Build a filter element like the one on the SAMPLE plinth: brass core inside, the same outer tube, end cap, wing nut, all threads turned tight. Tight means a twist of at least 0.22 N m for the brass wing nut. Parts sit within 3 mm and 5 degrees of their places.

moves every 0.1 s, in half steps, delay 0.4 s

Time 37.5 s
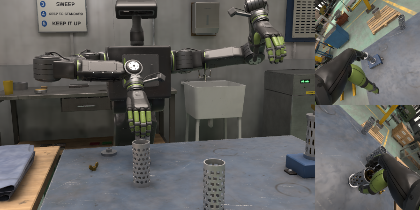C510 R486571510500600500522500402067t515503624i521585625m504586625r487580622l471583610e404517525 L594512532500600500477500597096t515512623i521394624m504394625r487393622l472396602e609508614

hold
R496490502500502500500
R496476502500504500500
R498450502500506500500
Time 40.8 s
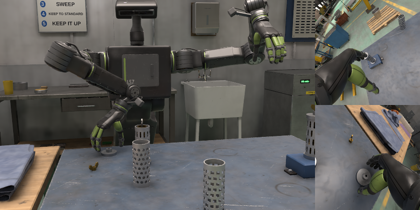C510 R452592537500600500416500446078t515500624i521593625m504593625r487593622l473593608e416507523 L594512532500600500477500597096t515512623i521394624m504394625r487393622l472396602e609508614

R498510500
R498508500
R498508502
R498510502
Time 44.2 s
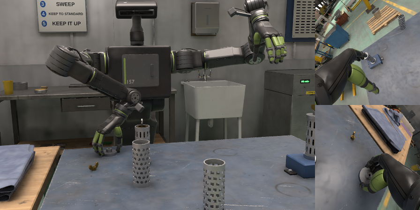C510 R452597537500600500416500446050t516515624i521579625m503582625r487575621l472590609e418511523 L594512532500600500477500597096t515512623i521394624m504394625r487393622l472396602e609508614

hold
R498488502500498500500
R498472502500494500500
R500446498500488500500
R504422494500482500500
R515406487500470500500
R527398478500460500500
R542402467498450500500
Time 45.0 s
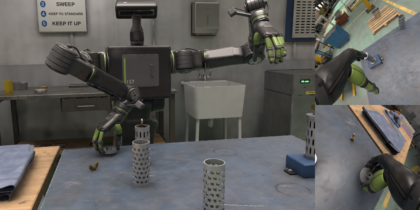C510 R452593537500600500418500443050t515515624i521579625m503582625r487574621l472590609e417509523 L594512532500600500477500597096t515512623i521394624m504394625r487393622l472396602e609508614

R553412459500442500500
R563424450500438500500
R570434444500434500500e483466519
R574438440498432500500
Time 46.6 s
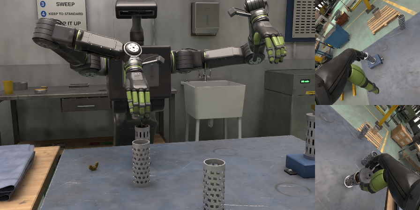C510 R485555510500600500522500403050t515515624i521579625m503582625r487574621l472590609e405488531 L594512532500600500477500597096t515512623i521394624m504394625r487393622l472396602e609508614

R508500504
hold
R500498502
hold
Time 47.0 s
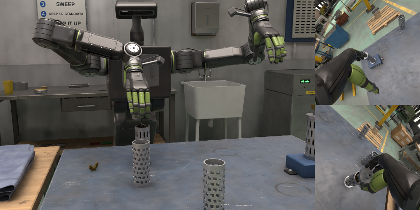C510 R485555510500600500522500402050t515515624i521579625m503582625r487574621l472590609e405488530 L594512532500600500477500597096t515512623i521394624m504394625r487393622l472396602e609508614

hold
hold
R496500502
R496502502
R496506502
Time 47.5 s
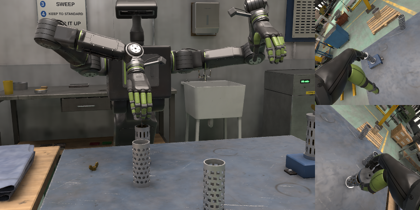C510 R487555510500600500522500402050t515515624i521579625m503582625r487574621l472590609e406488530 L594512532500600500477500597096t515512623i521394624m504394625r487393622l472396602e609508614

R498508502
R498510502
R498508502
hold
hold
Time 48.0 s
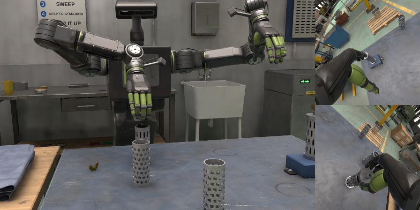C510 R486556510500600500522500402050t515515624i521579625m503582625r487574621l472590609e406488530 L594512532500600500477500597096t515512623i521394624m504394625r487393622l472396602e609508614

hold
hold
R498504502
R498512502t500511498i499493499m501495499
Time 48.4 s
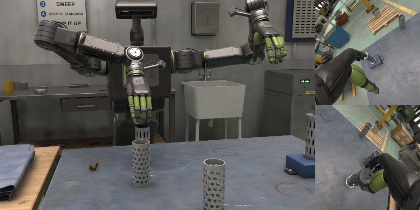C510 R486559510500600500522500402050t515515624i521579625m503582625r487574621l472590609e407490529 L594512532500600500477500597096t515512623i521394624m504394625r487393622l472396602e609508614

R498518502t500510499i499494499
R498522502t500509499
R496526502i500496500m501497500r500500501e508506497
R498518500t500509499e508506497
R496510502e504502498
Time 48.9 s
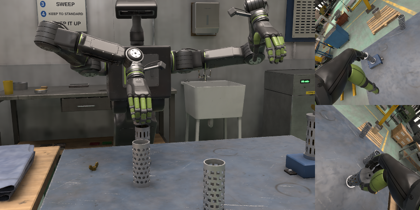C510 R486560510500600500522500403051t515515624i521579625m504582625r487573621l472590609e407490529 L594512532500600500477500597096t515512623i521394624m504394625r487393622l472396602e609508614

R496508502r500499500e504506498
Rt501509500
hold
Ri499497500m500497500
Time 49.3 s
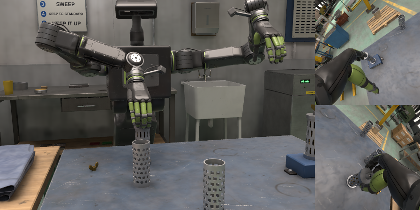C510 R486564510500600500522500403051t515513624i521578625m504581625r487574622l472590609e408492528 L594511532500600500477500597096t515512623i521394624m504394625r487393622l472396602e609508614

R496504502
R498502500t500509499
hold
R500504502
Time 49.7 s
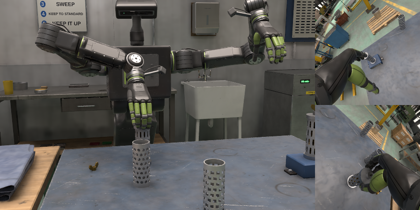C510 R486564510500600499522499402052t515513624i521578625m505581625r487574622l472590609e408492528 L594512532500600500477500597096t515512623i521394624m504394625r487393622l472396602e609508614

R498504504
R498502506
R496502506
R494504506
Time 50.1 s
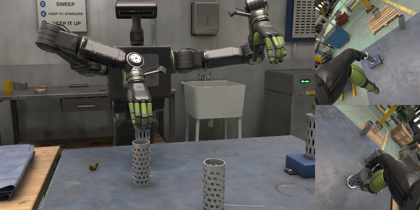C510 R487564510500600500522500402052t515513624i521578626m504581625r487574622l472590609e408492528 L593512532500600500477500597096t515512623i521394624m504394625r487393622l472396602e609508614

R494504504
R494502502
R494502500
R494504498
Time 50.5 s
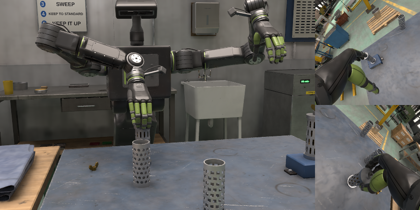C510 R486564511500600499522499402052t515513624i521578626m504582626r487574622l472590609e408492528 L594512532500600500477500597096t515512623i521394624m504394625r487393622l472396602e609508614

R496504498
R498504500
R498504502
R496506504
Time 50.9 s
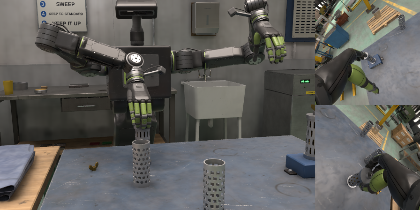C510 R486564510500600499522499403052t516513624i521579626m504582626r487574622l472590609e408492528 L594512532500600500477500597096t515512623i521394624m504394625r487393622l472396602e609508614

hold
hold
hold
R498504500
R498502498t498508499i501496499m499497499
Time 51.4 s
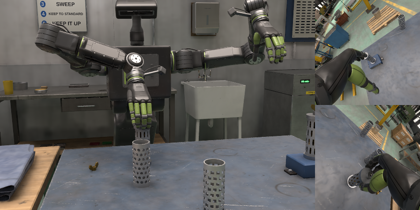C510 R486564510500600499522499403052t516513624i521578626m504581626r487574622l472590609e408492528 L593512532500600500477500597096t515512623i521394624m504394625r487393622l472396602e609508613

R500502500
R500502502
R500502506t500509500i500498500m500498500
R498502508
R496502508
R492502507
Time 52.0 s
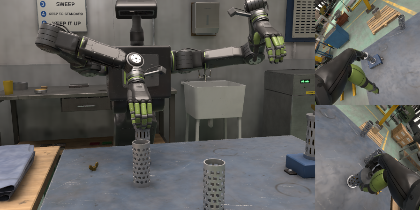C510 R487564510500600500522500402052t515513624i521577625m504581625r487574622l472590609e408492528 L593512532500600500477500597096t515512623i521394624m504394625r487393622l472396602e609508614

R492502503r501497499
R490504499
R492504498
R494502498
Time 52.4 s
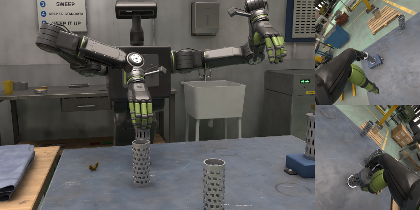C510 R487564511500600499522499402052t514514624i522578625m503582625r487575622l472590609e408492528 L593512532500600500477500597096t515512623i521394624m504394625r487393622l472396602e609508614

R498502498
R500504498i499496500r500499500
R498504502
R496504504
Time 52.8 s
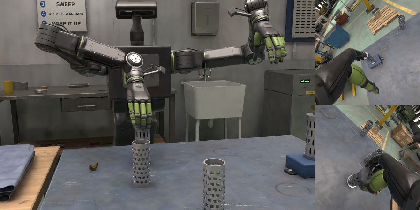C510 R486564510500600499522499403052t516514625i522579625m504582625r487574621l472590609e407492528 L594512532500600500477500597096t515512623i521394624m504394625r487393622l472396602e609508614

R496506504
hold
R496504504
hold
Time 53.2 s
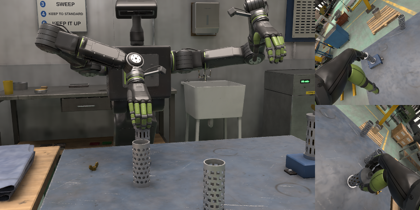C510 R486564510500600500522500403052t515513625i521578626m504581625r487574621l472590609e408492528 L593511532500600500477500597096t515512623i521394624m504394625r487393622l472396602e609508614

hold
R498498502500500500500
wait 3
R498498502
hold
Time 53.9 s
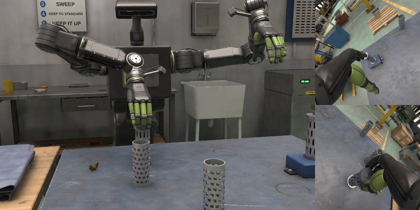C510 R486564510500600499522499402052t515513625i521578626m504582625r487574621l472590609e408492528 L594512532500600500477500597096t515512623i521394624m504394625r487393622l472396602e609508614

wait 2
Rt499506500i500498500m500498500
R496504502t500502500i500499500m500499500r500499500
R496506504t500499500i500501500m500501500r500501500l500501500
R496506504t500497500i500504500m500504500r500504500l500503499
Rt500495500i500507500m500506500r500507500l500505498
Rt500484499i500518499m500515499r501517501l500511495
Rt500488500i500514500m500510500r500519500l500508497
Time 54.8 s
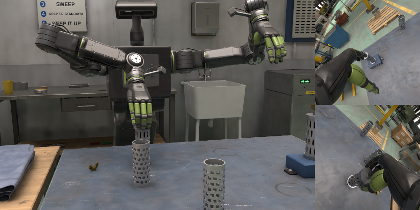C510 R486564510500600499522499403053t515513625i521579626m503582626r487574621l472590609e408492528 L594512532500600500477500597096t515512623i521394624m504394625r487393622l472396602e609508614

Ri500508500r500513500l500503499
Rl500497501
hold
Rm501500500
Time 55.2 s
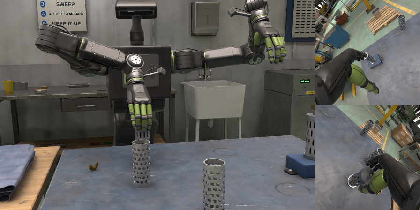C510 R486565510500600499522499402075t515502625i521592626m503593625r487587622l472597606e408493528 L594512532500600500477500597096t515512623i521394624m504394625r487393622l472396602e609508614

hold
R498496502
R498486502
R498472502
R498452502
R496442502
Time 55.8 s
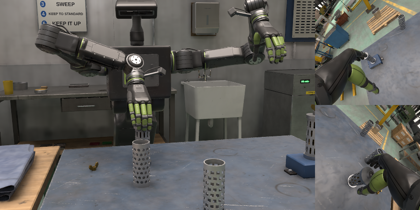C510 R486565510500600499522499402083t515498625i521596626m504596626r487596622l472596606e408493528 L594512532500600500477500597096t515512623i521394624m504394625r487393622l472396602e609508614

R496450502
R498466502
R498484502
R498494500
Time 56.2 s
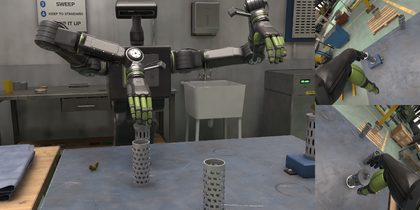C510 R486558510500600499522499402083t515498625i521596626m504596626r487596622l472596606e407490529 L594512532500600500477500597096t515512623i521394624m504394625r487393622l472396602e609508614

hold
hold
hold
Rt500499500i499502500m500492499r500498500
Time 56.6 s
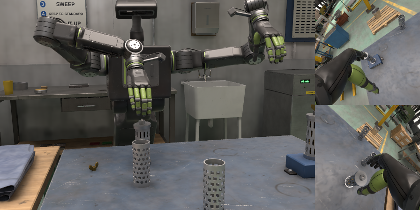C510 R486552511500600500522499403083t515498625i521596626m504596626r487596622l472596606e406486531 L594512532500600500477500597096t515512623i521394624m504394625r487393622l472396602e609508614

Rt500495499i497505499m500475491r500478497l501491503
Rt500492499i495508499m501456471r502452477l504465501
Rt500491498i495508498m502459456r502451457l507445480
Rr501470450l506455456
Rr501490471l502479455
Rt500499500m500499491r501499491l500498477
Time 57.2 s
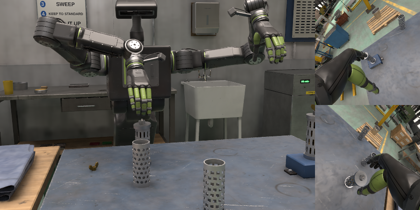C510 R486552510500600500522499402080t515497625i520598626m504585623r487590622l473594607e406486531 L594512532500600500477500597096t515512623i521394624m504394625r487393622l472396602e609508614

Rm500499494r501500498l500502493
Rr500500498l500501497
R496500502t500512502i500493502r500500496 L494498502
R486504499494498500500i500488502l500500498 L484506499500500506500
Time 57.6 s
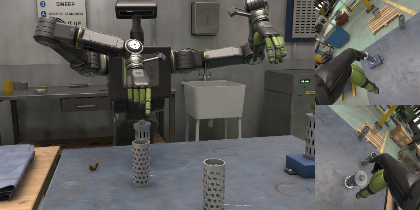C510 R486552510500600500522500402072t515488623i515606624m506544580r490540570l479537569e406486531 L594512532500600500477500597096t515512623i521394624m504394625r487393622l472396602e609508614

R472512496488494497500t500513500i500488501 L470516494497502514500
R452526491492488498500t500510500i500488500 L447530489494504526500
R433538484496482498500t500510500i500489500 L423544485492504538500
R415546477500478500500t500512500i500488500e400538530 L409556482491504544500
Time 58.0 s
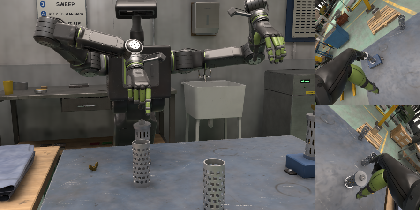C510 R486552510500600499522499403069t515490624i515604624m506543574r490540568l478539561e406486531 L593512532500600500477500597096t515512623i521394624m504394625r487393622l472396602e609508614

R405552474500474500500t500511500i500488500 L403562480491506548500
R403554474500474500500t500510500i500488500 L401566478491506552500
R405558474500474500500t500509500i500488500 L399566478491506552500
R411562474500474500500t500509500i500495500 L399566478491506552500
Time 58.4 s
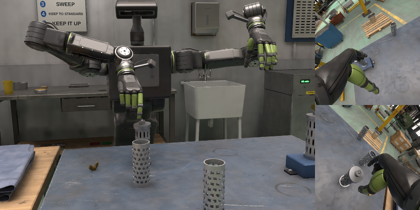C510 R477558508502600494530494405045t515506625i515587626m506543574r490540566l478539560e394491533 L582518529482598497480500598096t515512623i521394624m504394625r487393622l472396602e609511615

R421568477500476500500t500499500i500498500 L401568478491506552500e498528494
R445574485498482500500t501506498i501490498m500500499r500500499l501500499e464546530 L401570478493506552500e495532482
R466572492498488500500t500501500i500498500m500501500 L399568476495506552500
R484556497500494500500t501511498i501491498m500500499r500500498l500500499 L397570476495506552500
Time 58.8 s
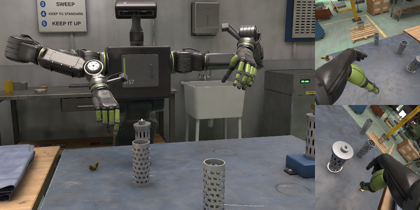C510 R457570502502600495548494412024t515519625i515572626m506543574r490540566l478539560e372502543 L560532524448585493485499599096t515512623i521394624m504394625r487393622l472396602e610518618

R494532500500496500500t500501501i499504501m500500501r500501500l500500501 L399570476495504550500
R500514502r500500501l500500501 L407566480495504548500
Ri499505501r500500501 L419556483495504542500
L441540488496502530500
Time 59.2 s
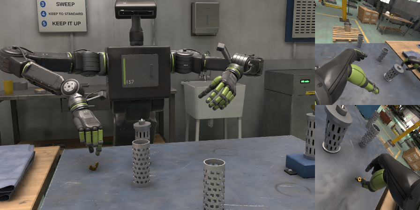C510 R445586499503600495560494420015t515524624i516565625m506543574r490540566l479539559e364511550 L537546519420560493490499600096t515512623i521394624m504394625r487393622l472396602e609525614

R500496504 L462524494497500518500
L484510499
L496502502500500502500
hold
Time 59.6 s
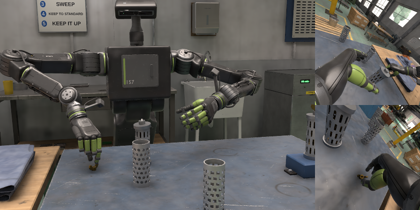C510 R444590498503600495561494421015t515526625i515568626m506543574r490540566l479539560e364513550 L517558514404529495495499600096t515512623i521394624m504394625r487393622l472396602e603544605

hold
hold
hold
R502498502 L502498502
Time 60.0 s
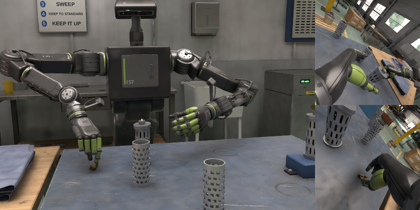C510 R444590499503600495561494421015t515525625i515568626m506543574r490540566l479539560e364513550 L512561513402521495495500600096t515512623i521394624m504394625r487393622l472396602e599551603

R502496500
R502496500
hold
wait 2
R500500502
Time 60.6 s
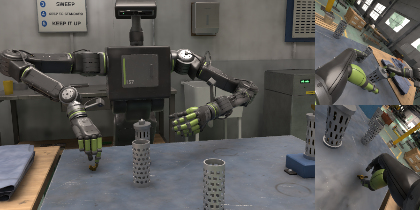C510 R444590498503600495561494421015t515525625i515568626m506543574r490540566l479539560e364513550 L512561513402521495495500600096t515512623i521394624m504394625r487393622l472396602e599552603

R500502502
R498504502
R498506502
R498506502
R500508502
R502508502
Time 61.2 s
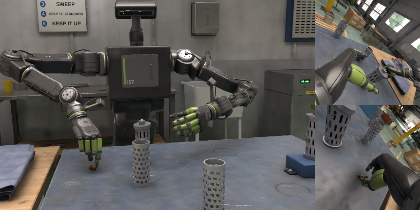C510 R444591498503600495561494421015t515525625i515568626m506543574r490540566l479539560e364513549 L512561513402521495495500600096t515512623i521394624m504394625r487393622l472396602e599552603

R500508502
R500508502
R500510502
R500510502
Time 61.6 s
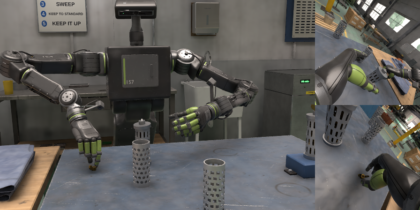C510 R444593498503600495561494421015t515525625i515568626m506543574r490540566l479539560e364514549 L512561513402521495495500600096t515512623i521394624m504394625r487393622l472396602e599552603

R500508502
R500508502
R500508502e498516500
R500510502
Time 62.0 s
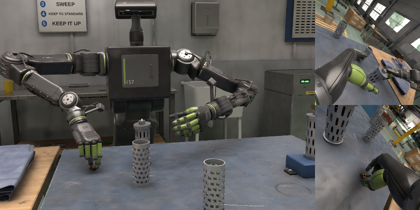C510 R444595498503600495561494421015t515525625i515568626m506543574r490540566l479539560e365515549 L512561513402521495495500600096t515512623i521394624m504394625r487393622l472396602e599552603

R498498502e504494498
R498498502
hold
hold
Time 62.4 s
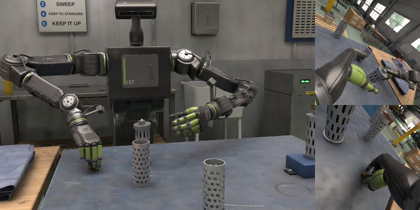C510 R444596498503600495561494421016t515525625i515568626m506543575r490540566l479539560e365517549 L512561513402521495495500600096t515512623i521394624m504394625r487393622l472396602e599552603

R500498504
hold
Rt500507500i500495500
hold
